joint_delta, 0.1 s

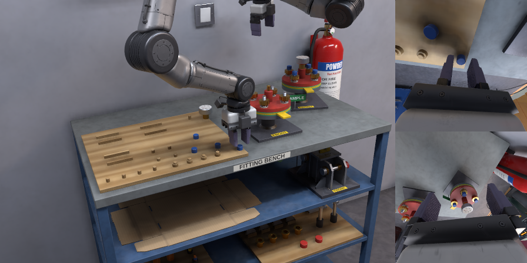R joints 8 22 -22 112 15 -108 0, 417 -243 292, 10 -13 -99, 43 -89 16, 94. L joints -12 27 -73 94 -4 -66 72, 41 98 46, 0 0 -100, -7 -100 0, 30. Torso joints 716. Base. Camera -942 685 609, 83 -37 -42, -44 -90 -6

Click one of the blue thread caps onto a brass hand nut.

L501498500493500504499500 B500500500
